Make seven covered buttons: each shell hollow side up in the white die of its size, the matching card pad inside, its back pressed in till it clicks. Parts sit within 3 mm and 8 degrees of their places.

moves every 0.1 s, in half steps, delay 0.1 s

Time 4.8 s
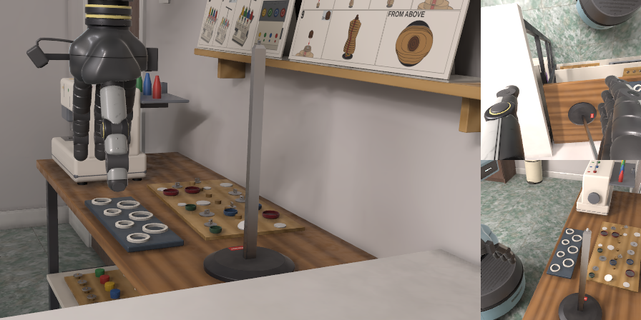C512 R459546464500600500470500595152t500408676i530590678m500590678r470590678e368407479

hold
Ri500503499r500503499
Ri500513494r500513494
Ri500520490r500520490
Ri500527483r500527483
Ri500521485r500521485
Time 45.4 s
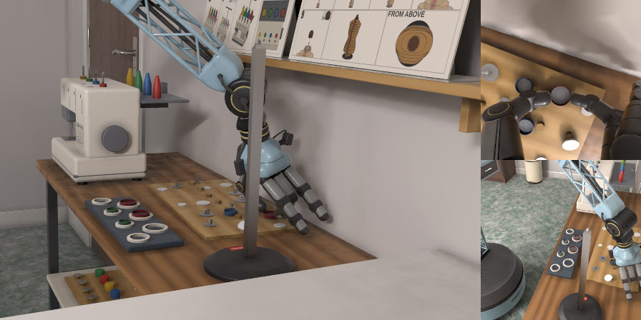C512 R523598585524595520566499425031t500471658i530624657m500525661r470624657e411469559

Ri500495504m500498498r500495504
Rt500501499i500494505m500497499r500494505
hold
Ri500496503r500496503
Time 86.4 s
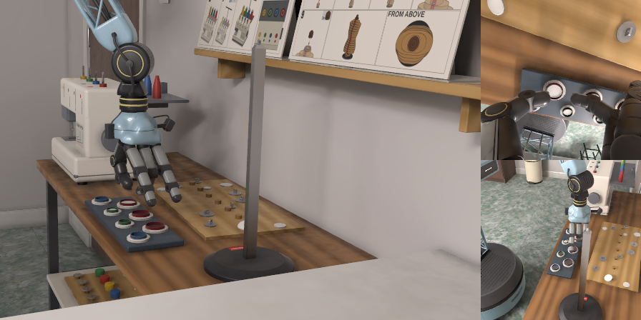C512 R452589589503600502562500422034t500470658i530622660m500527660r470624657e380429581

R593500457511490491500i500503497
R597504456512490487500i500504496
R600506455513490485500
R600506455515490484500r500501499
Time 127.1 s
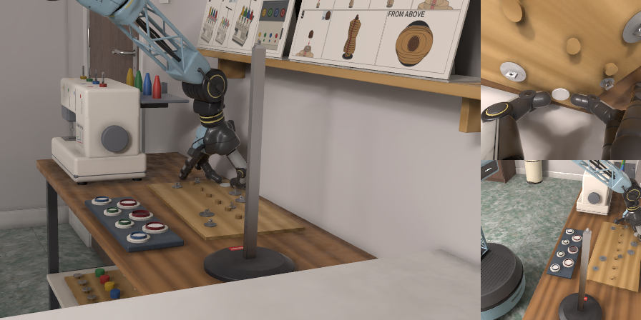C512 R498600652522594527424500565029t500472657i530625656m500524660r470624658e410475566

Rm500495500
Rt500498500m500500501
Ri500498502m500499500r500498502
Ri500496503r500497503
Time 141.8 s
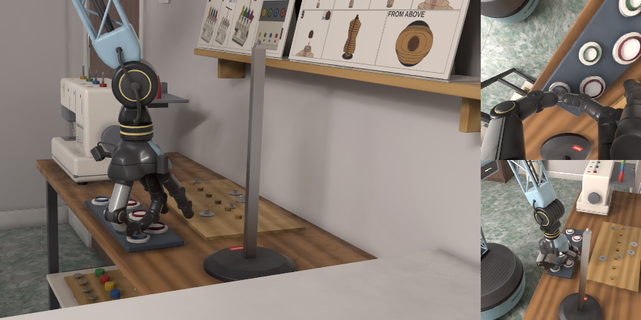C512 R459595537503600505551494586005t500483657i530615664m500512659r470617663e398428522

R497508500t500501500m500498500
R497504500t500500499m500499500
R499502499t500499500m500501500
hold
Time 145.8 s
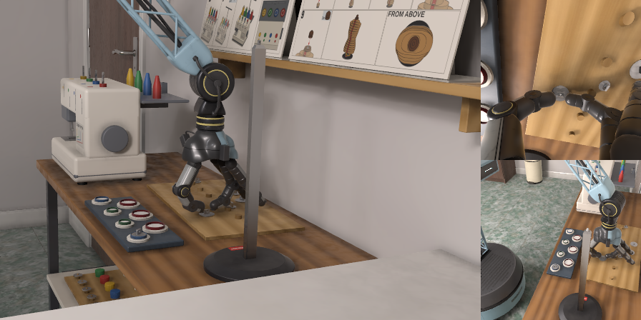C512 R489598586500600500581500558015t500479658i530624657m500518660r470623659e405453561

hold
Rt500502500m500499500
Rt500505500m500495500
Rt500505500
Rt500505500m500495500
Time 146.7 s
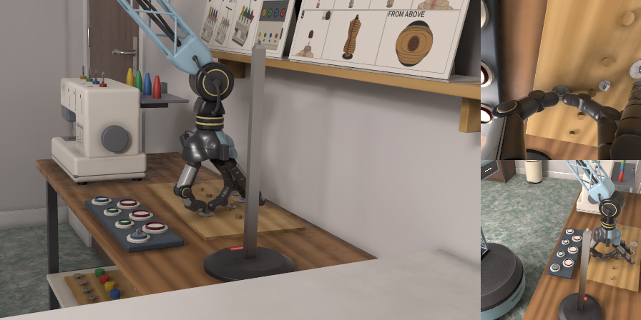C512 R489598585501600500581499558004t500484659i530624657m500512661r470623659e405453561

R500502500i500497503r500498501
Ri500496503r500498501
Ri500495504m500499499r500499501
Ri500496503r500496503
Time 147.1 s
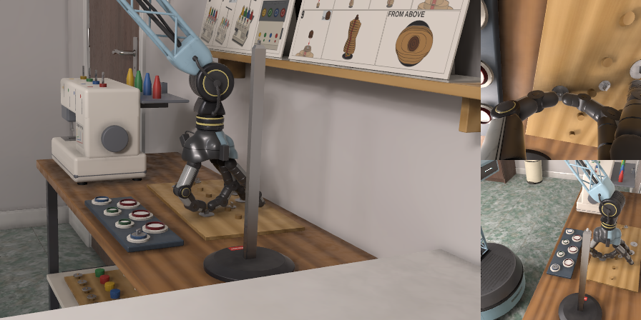C512 R489598585500600500581500558005t500484658i530618662m500512660r470621660e405453561

Rt500502499i500497503m500498499r500495504
Rr500497502
R500492500r500498501
R500484500i500502498
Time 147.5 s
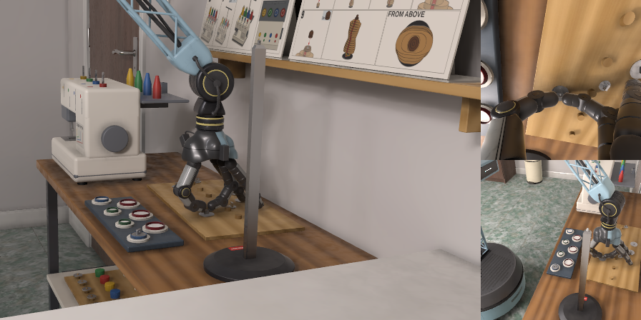C512 R489598585500600500581500558005t500484658i530617664m500512660r470616664e405453561

R499468499
R493456496
R470452489
R444460479
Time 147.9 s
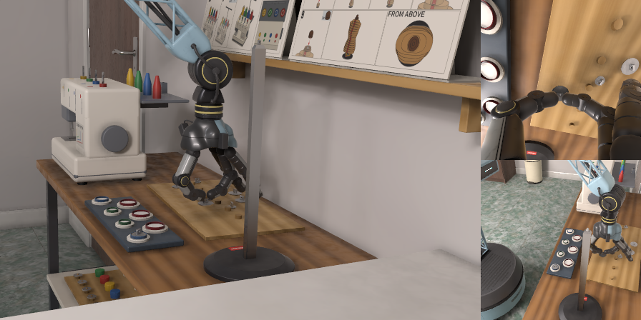C512 R486589584501600500581499558005t500484658i530615665m500512660r470615664e401445559

R422476470
R410492465
R412500466
R421502469
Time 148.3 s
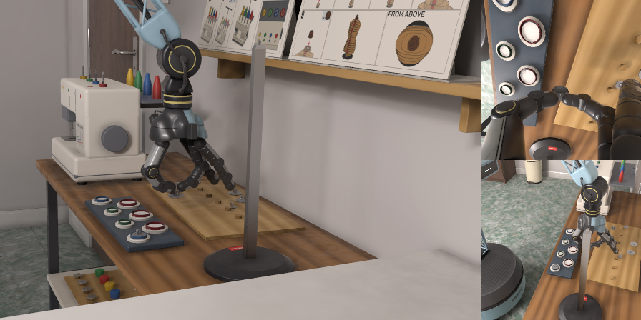C512 R466587576501600500581499558005t500484658i530615665m500512660r470615664e394431556

R435502473
R448500480
R464500486
R480500492
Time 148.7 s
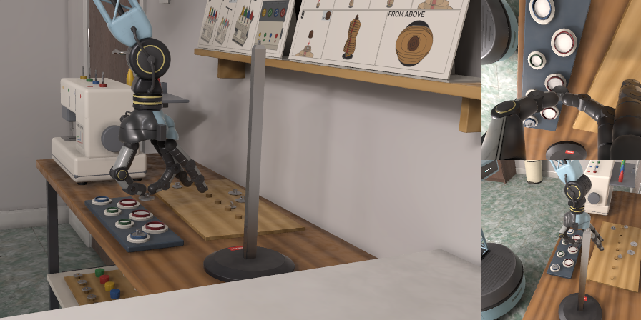C512 R456587573501600500581499558005t500484658i530615665m500512660r470615664e390425554

R491502495
hold
hold
hold
hold
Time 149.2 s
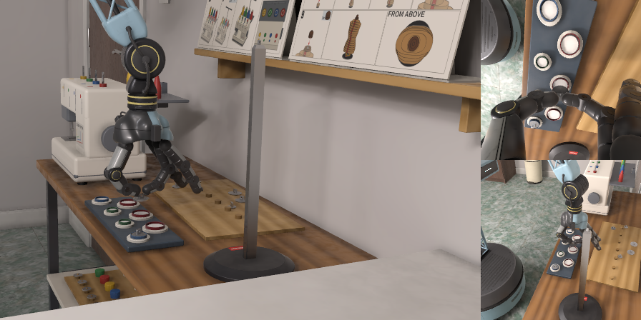C512 R455587572500600500581499558005t500484658i530615665m500512660r470615664e390424554

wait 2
R499502501
R499508501
R500516500
R500522500
R500524500
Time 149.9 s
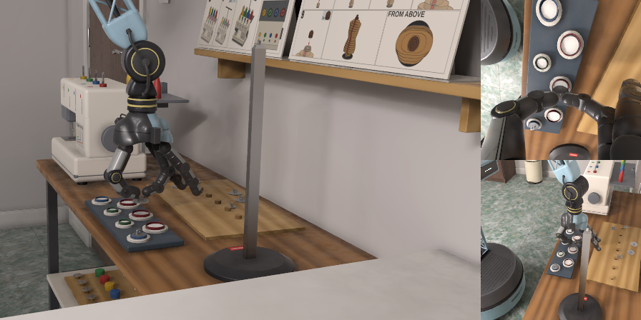C512 R455590572500600500581500558005t500484658i530615665m500512660r470615664e391426555

R500522500
R500516500
R500512500
R500510500
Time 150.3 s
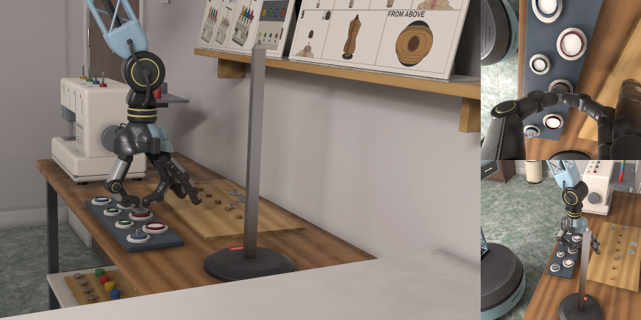C512 R455594572500600500581500558005t500484658i530615665m500512660r470615664e393429555

R500512500
R500512500
R500516500
hold
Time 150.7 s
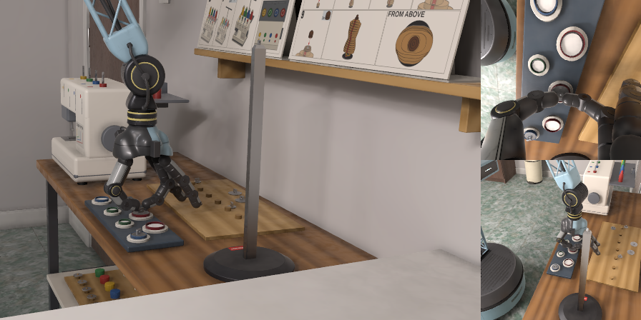C512 R455595572501600500581499558005t500484657i530615665m500512659r470615664e394430555

hold
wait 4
R500506500t500501500i500502498m500499500
R500502500t500500499i500501500m500499500
R500500500t500499500m500501500
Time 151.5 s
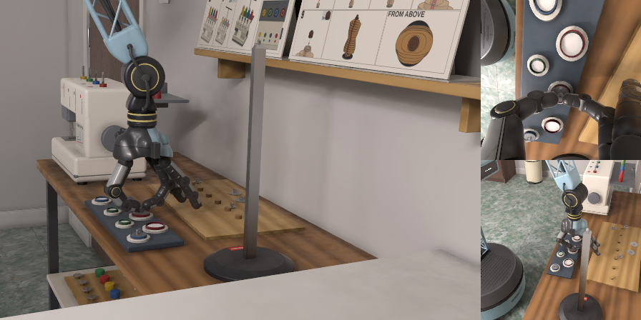C512 R455596572500600500581499558006t500484657i530614666m500512659r470615664e394430555

Rt500499500
R499498499t500498500i500500501m500502500
Rt500498500i500501500m500502500
R500496500t500497500m500503500
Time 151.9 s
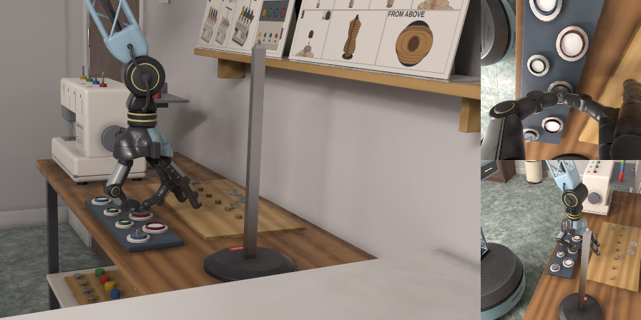C512 R455595572500600500581500558008t500482657i530615665m500514659r470615664e394430555

R501494501i500504497m500503501r500503498
R500488500t500499501i500507494m500503501r500506496
R500482503t500499501r500507495
R502474518i500508493r500505495
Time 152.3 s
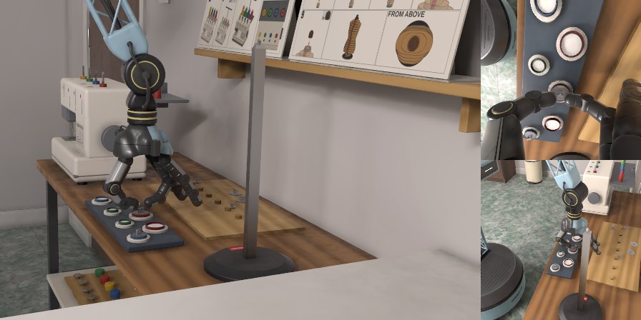C512 R455593572501600500581499558014t500480657i530616665m500517659r470621660e392428555

R508472539501500501500i500509492m500501501r500503497
R513482566
R516494587503500503500i500505496r500502498
R518502602503500503500i500505496
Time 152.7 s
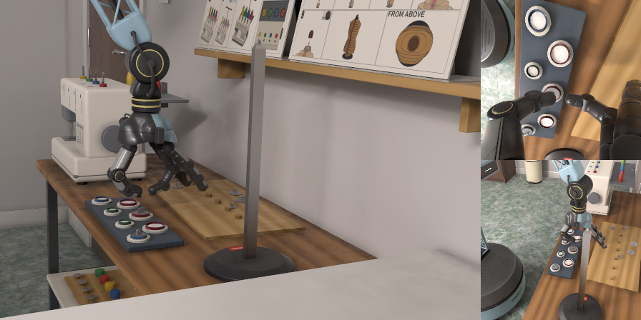C512 R457589583500600501581499558015t500479658i530620661m500518660r470623658e391429560

R519502607504500501500i500505496
R521502608506500503500i500502498
R521504608506500503500
R521506608506500503500
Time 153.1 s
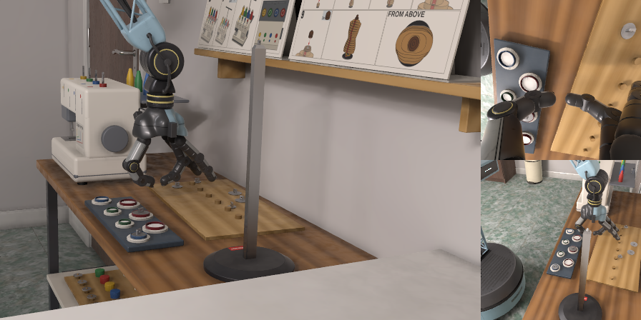C512 R461589606497600504581500558015t500479658i530624657m500518660r470624657e392437570

R518504608506500503500e504544547
R518504602e500544548
R519504595506500500500e503546541
R515504581
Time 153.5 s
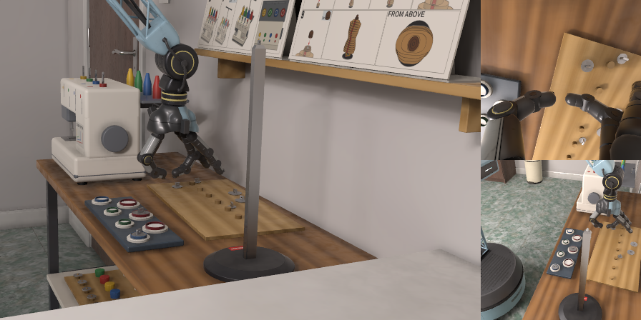C512 R465590629495600507581500558015t500479658i530624657m500518660r470624657e393448581

R513500563503500500500
R508500542503500500500
R505500524
R502500510
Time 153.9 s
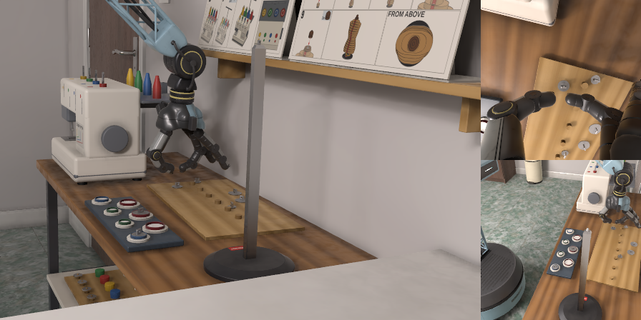C512 R467591642495599509581499558015t500479658i530624657m500518660r470624657e393453585

hold
hold
hold
hold
R500500500
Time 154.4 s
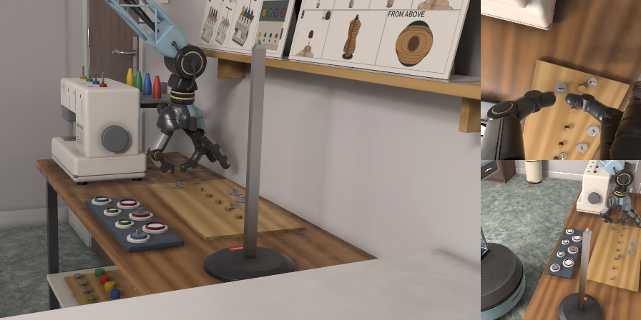C512 R467590643495599509581499558015t500479658i530624657m500518660r470624657e393453585

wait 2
R500506500
R501514499
R501526499499500501500
R501532501
R500530500
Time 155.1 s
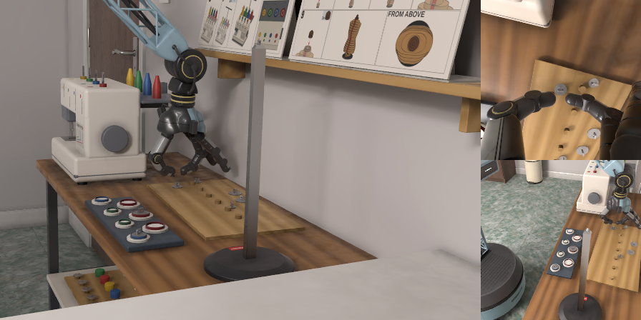C512 R467594643494599509581499558015t500479658i530624657m500518660r470624657e394457586

R500518500
R501508499
hold
hold
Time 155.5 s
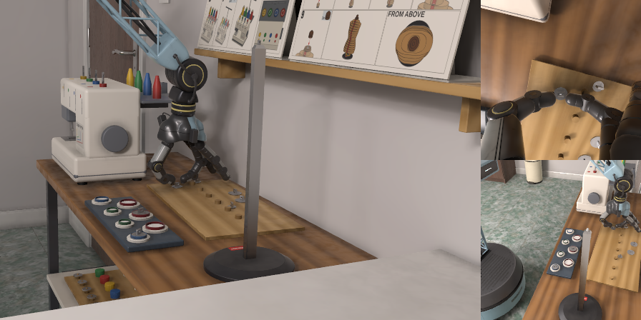C512 R468598643494599509581500558015t500479658i530624657m500518660r470624657e395459586

hold
Rt500502500m500498500
Rt500505500m500495500
Rm500495500
Rt500504500m500495500
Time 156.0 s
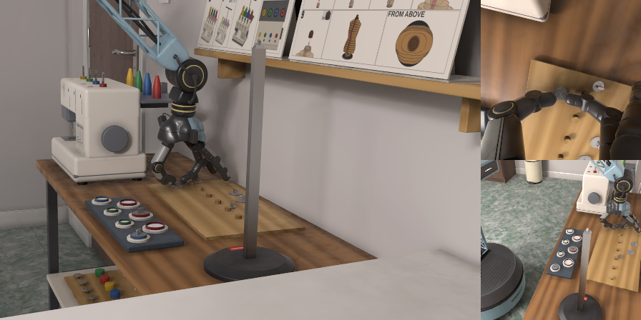C512 R468598643494599509581499558008t500483658i530624657m500514660r470624657e395459586

Rt500504500m500495500
Rm500495500
Rt500500499i500498501m500498498r500499501
Ri500495504r500498502
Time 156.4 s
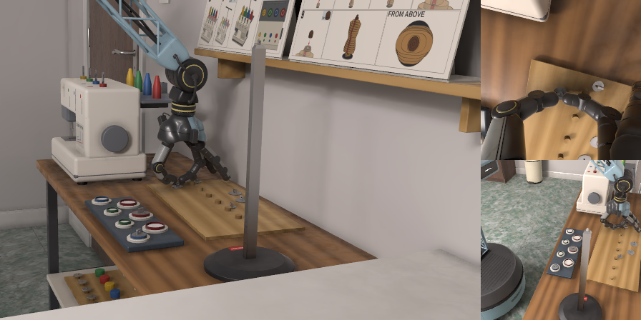C512 R468598643495599509581499558005t500484658i530623658m500512660r470624657e395459586

Ri500494505r500497503
Rm500499499r500496503
Ri500496503r500495504
hold
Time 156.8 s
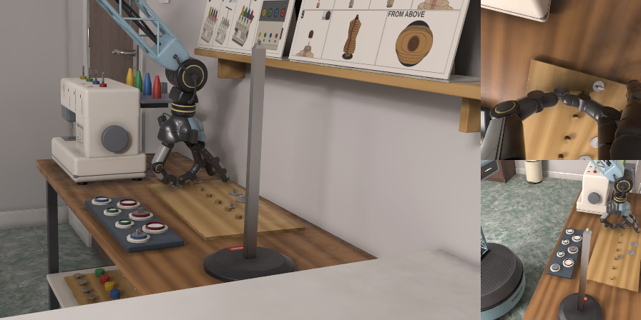C512 R468598643494599509581499558005t500483658i530618663m500512660r470620661e395459586

hold
R500492500t500501500i500499501r500497503
R500482500
R499466499500498500500
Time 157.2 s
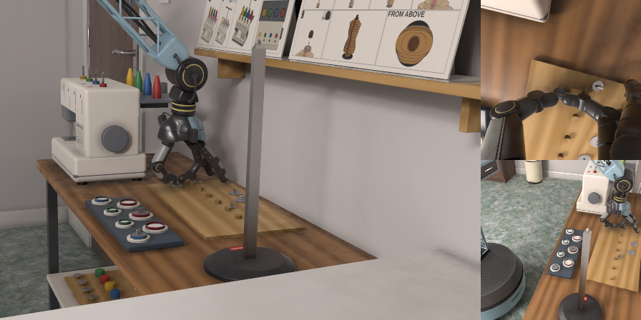C512 R468596643495599509581499558005t500483658i530616664m500512660r470617663e395458586

R493456493500496500500m500499500
R477452474500492500500t500501499
R459460450500488500500
R447474433500486500500
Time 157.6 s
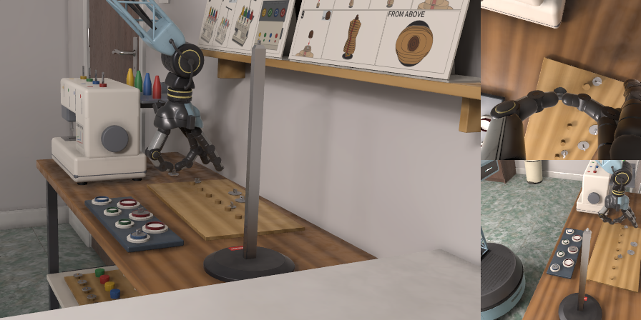C512 R463587637495599509578499563005t500484658i530616664m500512660r470616664e391446582

R437490424499484501500
R434500421499480501500
R435502420499480501500
R434502421500480503500
